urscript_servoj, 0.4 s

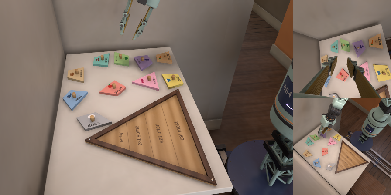R joints 25 34 121 109 -3 -29, 718 -346 210, 33 -21 -92, -89 24 -38, 44. Torso joints 153. Camera 787 665 698, -11 -75 -65, -99 14 0
servoj([0.4441, 0.6003, 2.1204, 1.9027, -0.0519, -0.5021])
rq_move(191)
set_torso([0.153])

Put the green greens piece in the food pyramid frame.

servoj([0.3785, 0.7371, 1.9684, 1.8968, -0.3491, -0.6230])
